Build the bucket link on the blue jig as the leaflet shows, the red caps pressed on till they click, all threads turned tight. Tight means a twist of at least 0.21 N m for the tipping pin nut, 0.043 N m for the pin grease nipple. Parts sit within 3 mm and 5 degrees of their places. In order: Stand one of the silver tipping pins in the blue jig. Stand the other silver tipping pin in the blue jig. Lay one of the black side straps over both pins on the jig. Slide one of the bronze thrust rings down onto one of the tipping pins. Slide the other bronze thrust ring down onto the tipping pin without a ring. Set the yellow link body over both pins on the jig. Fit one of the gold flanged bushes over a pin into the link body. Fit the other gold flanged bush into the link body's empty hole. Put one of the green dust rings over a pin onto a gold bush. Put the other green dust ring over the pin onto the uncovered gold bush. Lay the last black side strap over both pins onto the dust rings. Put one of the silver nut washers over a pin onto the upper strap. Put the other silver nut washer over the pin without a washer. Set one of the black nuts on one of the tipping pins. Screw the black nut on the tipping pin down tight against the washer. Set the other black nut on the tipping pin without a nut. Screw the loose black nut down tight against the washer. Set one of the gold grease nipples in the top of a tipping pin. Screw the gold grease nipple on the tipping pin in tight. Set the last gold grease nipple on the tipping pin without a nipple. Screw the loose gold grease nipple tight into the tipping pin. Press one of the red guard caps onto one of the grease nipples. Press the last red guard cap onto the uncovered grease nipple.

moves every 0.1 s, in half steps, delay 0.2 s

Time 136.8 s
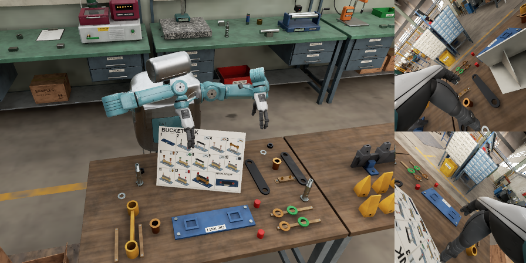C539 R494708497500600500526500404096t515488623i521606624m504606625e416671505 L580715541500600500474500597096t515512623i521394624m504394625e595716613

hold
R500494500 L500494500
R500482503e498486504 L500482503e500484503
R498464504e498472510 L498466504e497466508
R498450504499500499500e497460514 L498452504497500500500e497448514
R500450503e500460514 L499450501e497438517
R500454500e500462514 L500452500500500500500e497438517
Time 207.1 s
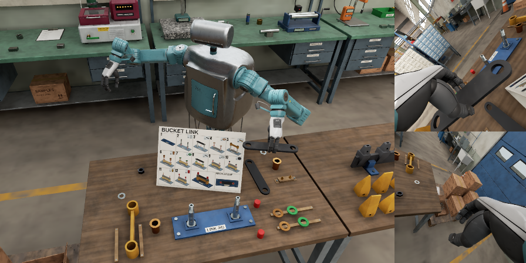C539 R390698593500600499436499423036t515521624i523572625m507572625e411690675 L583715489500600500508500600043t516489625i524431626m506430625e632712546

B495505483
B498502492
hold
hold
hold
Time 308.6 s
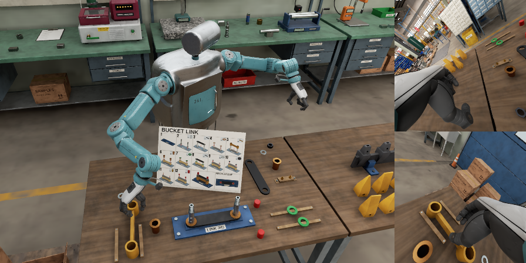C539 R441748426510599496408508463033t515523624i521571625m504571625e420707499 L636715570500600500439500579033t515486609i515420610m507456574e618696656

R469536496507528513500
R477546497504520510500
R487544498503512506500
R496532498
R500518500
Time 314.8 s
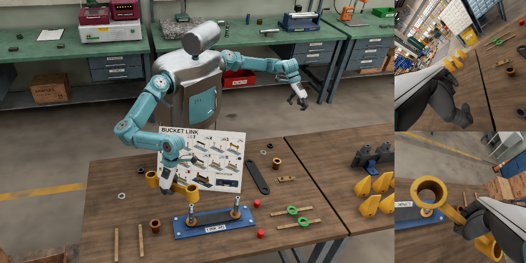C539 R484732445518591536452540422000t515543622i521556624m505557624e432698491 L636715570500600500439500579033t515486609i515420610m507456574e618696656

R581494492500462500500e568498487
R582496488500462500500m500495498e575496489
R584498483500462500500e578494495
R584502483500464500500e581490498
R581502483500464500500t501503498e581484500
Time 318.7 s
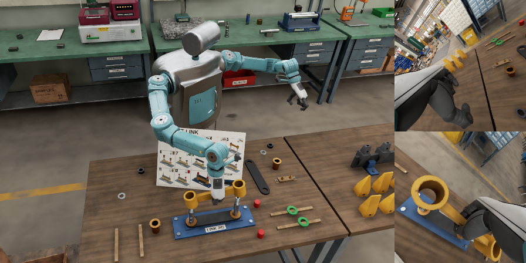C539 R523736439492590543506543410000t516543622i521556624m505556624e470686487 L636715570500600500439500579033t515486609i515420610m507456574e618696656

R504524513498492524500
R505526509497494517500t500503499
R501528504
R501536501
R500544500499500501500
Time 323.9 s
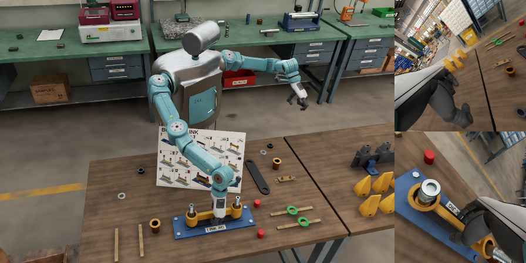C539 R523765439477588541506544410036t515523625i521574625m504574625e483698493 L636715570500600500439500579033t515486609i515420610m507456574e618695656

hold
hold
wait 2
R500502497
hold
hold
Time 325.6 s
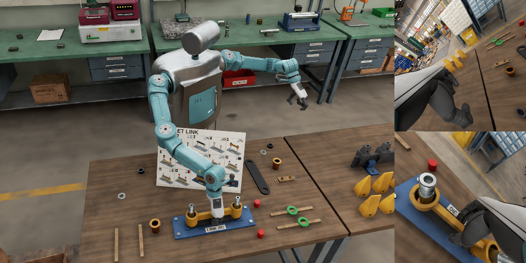C539 R523767438490592537520538410036t515521625i521573625m504572625e468700490 L636715570500600500439500579033t515486609i515420610m507456574e618696656

R501514501i500496500
R500510503t500505500i500496500m500495500
Rt500505500i500496500m500495500
R497506503500500500500t500505499i500496500m500495500
R497506503t500505500i500497501m500495500
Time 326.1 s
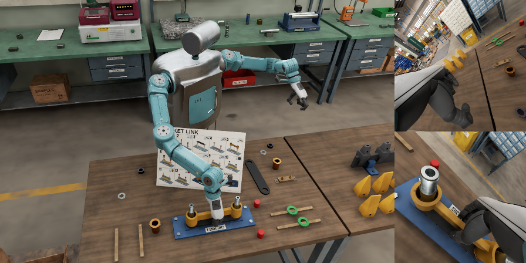C539 R524769439491593537521538410022t516528625i521566625m504565625e468702490 L636715570500600500439500579033t515486609i515420610m507456574e618695656

R497506503t500504500i500497501m500495500
R498506504t499503500i500497500m500495500
Rt499504500i500498500m500499500
R498506504t500505500i500501500m500501500
R498506507
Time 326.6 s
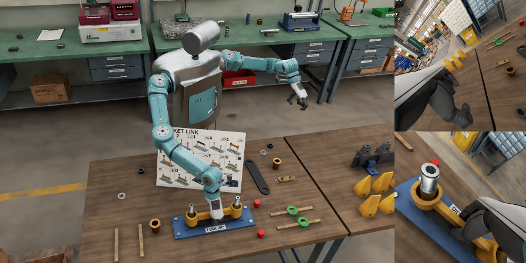C539 R523770439492593536521537410010t515534624i521560625m504559626e467702490 L636715570500600500439500579033t515486609i515420610m507456574e618696656

Rt500502499i500499500m500498499
R498508504t501507497i500494498m500495498
R498508504t501513495i500489497m500493497
Rt501514495i500489497m500494498
Ri500492498
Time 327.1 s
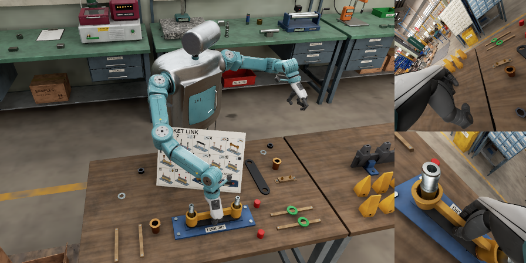C539 R523770439492593536521537410004t515539623i521559624m504558624e467702490 L636715570500600500439500579033t515486609i515420610m507456574e618696656

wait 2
R498498504i499492497
R498492504
R500488503
R500482500
hold
R501484499t501510496i500488496
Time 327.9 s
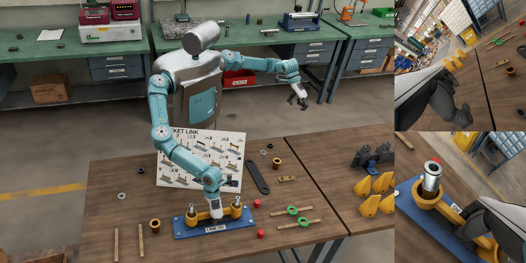C539 R523770440491593537521538410003t515541623i521560625m504558625e466702490 L636715570500600500439500579033t515486609i515420610m507456574e618696656

hold
hold
hold
hold
R501488499497504500500m501494497
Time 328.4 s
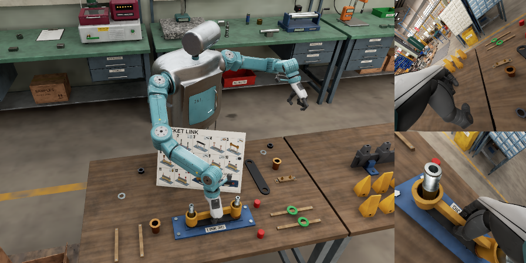C539 R523769440491592537521538410004t515541623i522560625m504558625e466702490 L636715570500600500439500579033t515486609i515420610m507456574e618695656

R503486500496506498500
R501486501496508498500
R501488501497506500500
R501482499499504501500
hold
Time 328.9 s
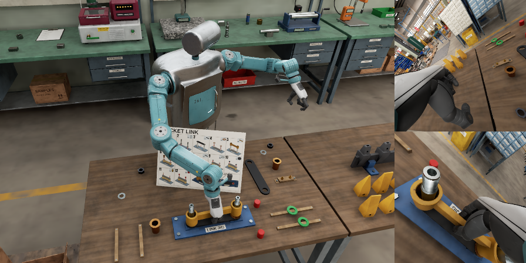C539 R523769440493593536517536408004t515541623i522560625m504558625e465702489 L636715570500600500439500579033t515486609i515420610m507456574e618695656

hold
hold
hold
hold
Rt501509497
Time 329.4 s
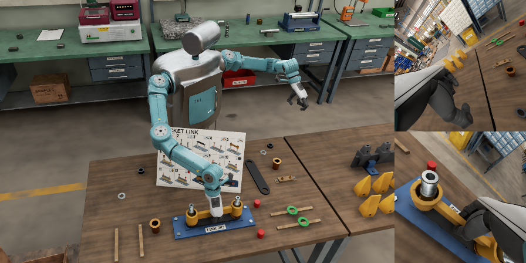C539 R523768440493593536516536408004t515541623i522560625m504558625e465701489 L636715570500600500439500579033t515486609i515420610m507456574e618696656

hold
hold
R500488503
hold
hold
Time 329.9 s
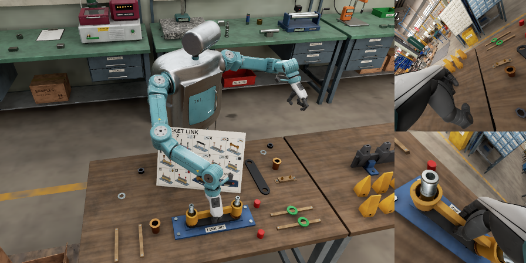C539 R524768440493593536516536408004t515540623i522560625m504558625e465701489 L636715570500600500439500579033t515486609i515420610m507456574e618696656

hold
R499494499499502501500
R499500499497504503500
R500502500
R501502501
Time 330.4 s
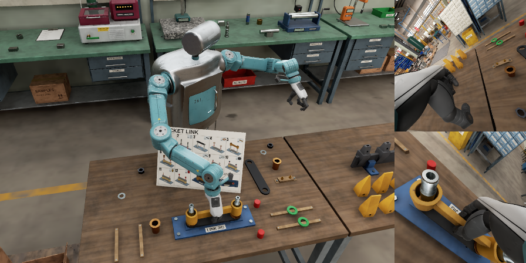C539 R523768440493593535514536408004t515540623i522560625m504558625e465701489 L636715570500600500439500579033t515486609i515420610m507456574e618696656

R500500500
R500500500
R500498500
R500496500499500501500
hold
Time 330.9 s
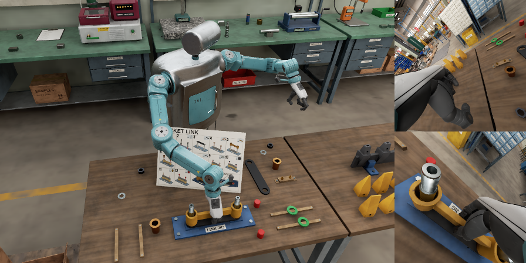C539 R523770440493593535514536408004t515540623i522559625m504558625e466702490 L636715570500600500439500579033t515486609i515420610m507456574e618695656

R499496501
hold
hold
R499502501t501505498i499495498m500497498
Rt499500500i500499500m500499500
R499498501t500499500i500501500m500501500
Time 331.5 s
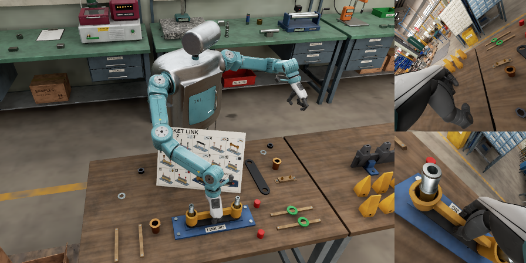C539 R523770440492594534514535407004t515540623i522559624m504558625e466702490 L636715570500600500439500579033t515486609i515420610m507456574e618696656

Rt500499500i500502500m500502500
R500496500t500498500i500503500m500503500
R500492497t500497500i500504501m500503500
R500486492t500489501i500511501m500509500
R502480490t500487501i500514500m500512499
R502476493t500488501i499511500m500511499
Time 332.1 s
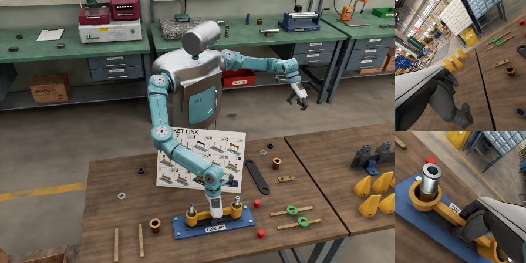C539 R523769440492594535514535407012t515536624i522564625m504563626e466702490 L636715570500600500439500579033t515486609i515420610m507456574e618696656

R501476499i499503500m500505500
R500484500i500497500m500499500
Ri500496500
hold
hold
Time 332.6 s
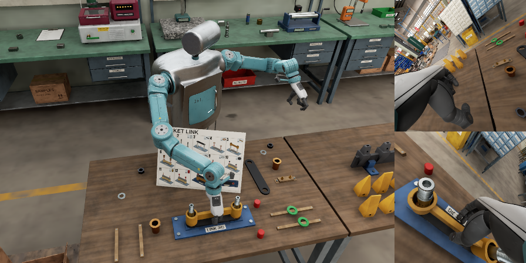C539 R523764438492594534514535407035t515523625i521573625m504573625e466700489 L636715570500600500439500579033t515486609i515420610m507456574e618696656

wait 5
R500488500
R500474500
R500458497
R500454500
R500460500
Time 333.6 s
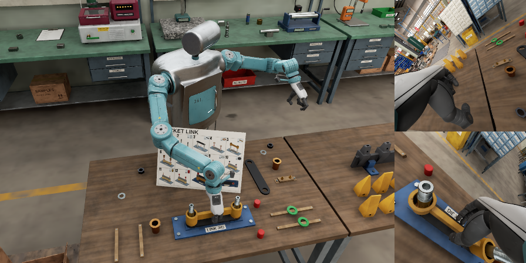C539 R523761438492594534514535407034t515523625i521571625m504572625e466698489 L636715570500600500439500579033t515486609i515420610m507456574e618696656

R500472500
R500486500e499486496
hold
hold
hold
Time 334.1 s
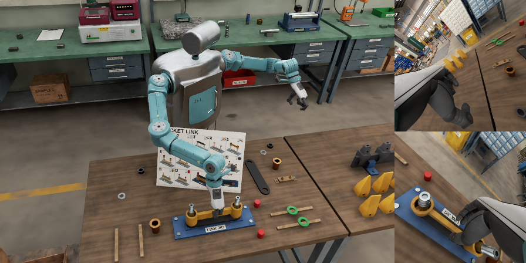C539 R524753438492594534514535407034t515523625i521571625m504572625e465694488 L636715570500600500439500579033t515486609i515420610m507456574e618696656

hold
Rt500499500i500502501
R500500500t500492501i501510502m500505501
Rt500479501i502520502m501517502
Rt501471499i502529499m502528501
Rt501473497m502529499
Ri501514497
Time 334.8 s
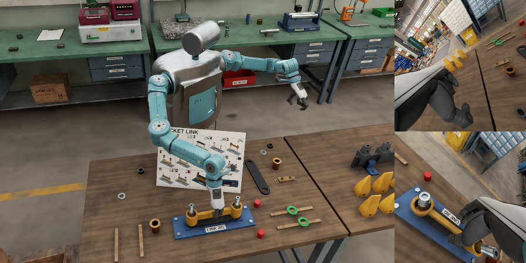C539 R524753438492594534514535407059t514510626i522586628m505582627e465694488 L636715570500600500439500579033t515486609i515420610m507456574e618696656

hold
hold
hold
hold
R489494497499496499500t500507501i500496501m500498500
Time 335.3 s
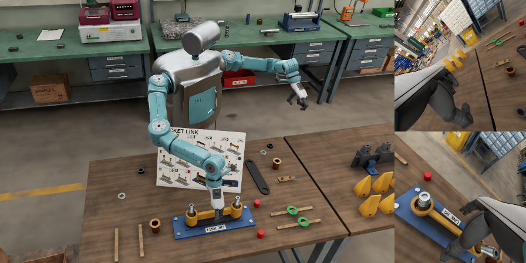C539 R523753438492594534514535407096t515488623i524605624m506606625e465694488 L636715570500600500439500579033t515486609i515420610m507456574e618696656

R473490495497490497500t500513501i500490501m500492500
R451484489494482494500t500516501i500486501m500488500
R432480484493474493500t500514500i500488500m500488500
R418478481490470493500t499506500i500490500m500488500
R413482481489466491500t499505500i500496500m500489500
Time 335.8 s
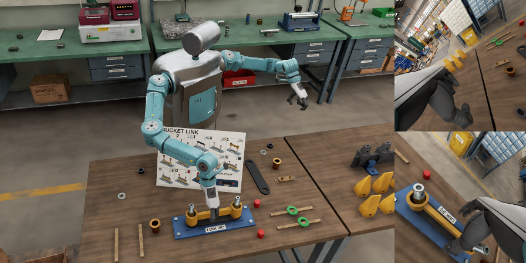C539 R514750436491595530526531409075t516504624i524591626m506595625e452694487 L636715570500600500439500579033t515486609i515420610m507456574e618696656

R410488481489464488500t500503500i500496500m500495500
R409494480490466490500i500501500m501500500
R409500480489466491500t500507500i500498500m500499500
R409506480489466491500t500501500m500498500
R409514480489464491500t500505500
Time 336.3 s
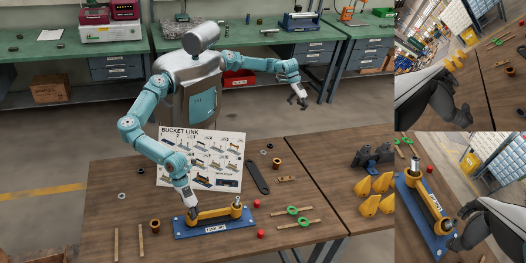C539 R491748431492598517556518419062t515510624i524587626m507587625e428692492 L636715570500600500439500579033t515486609i515420610m507456574e618696656

R409520480490464490500t500498500
R411526480490466490500t500498500
R417530480489468491500
R430530484490472493500
R441526487492478494500
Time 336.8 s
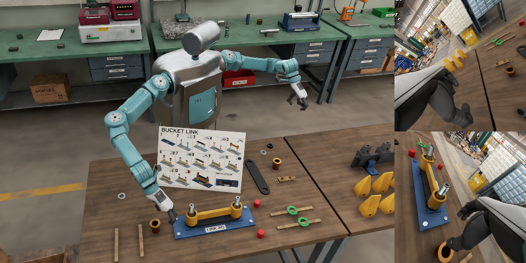C539 R468753425497600505579505439060t515510624i524585626m506585625e416692498 L636715570500600500439500579033t515486609i515420610m507456574e618696656

R461518491493486496500
R475514494496490498500
R489508497
hold
hold
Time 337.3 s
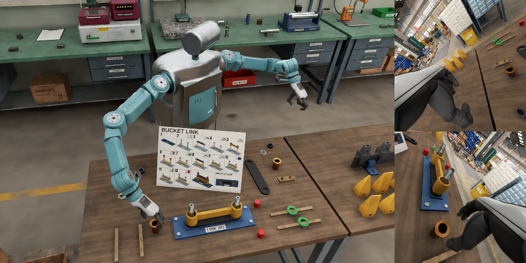C539 R458758423500600500586500449060t515510624i523585626m506585625e415693499 L636715570500600500439500579033t515486609i515420610m507456574e618696656

hold
hold
R504512510
R509524519
R511536523
R511542520500498500500
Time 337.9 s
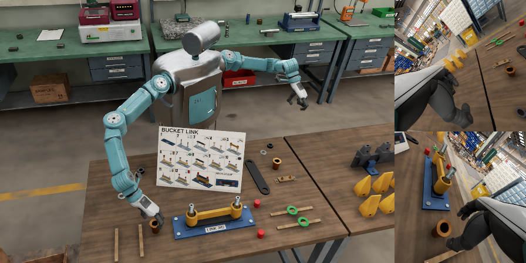C539 R459760425500600500586500449060t515510624i523585626m506585625e414693499 L636715570500600500439500579033t515486609i515420610m507456574e618696656

R507538510
R503528503e507504499
R500514500
hold
hold
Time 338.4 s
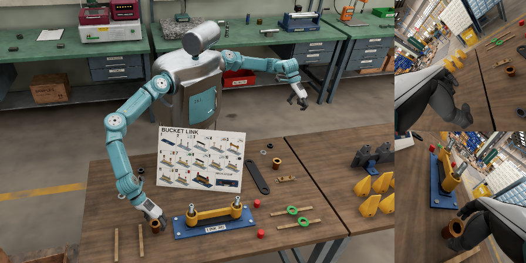C539 R460768427500600500586500450060t515510624i523585626m506585625e414695499 L636715570500600500439500579033t515486609i515420610m507456574e618696656

Rt500503500i500498500m500497500
Rt500505500i500496500m500495500
Rt500505500m500495500
Rt500505500i500496500m500495500
Rt500504500i500495500m500495500
Rt500504500i500495500m500495500
Rt500503500i500495500m500495500
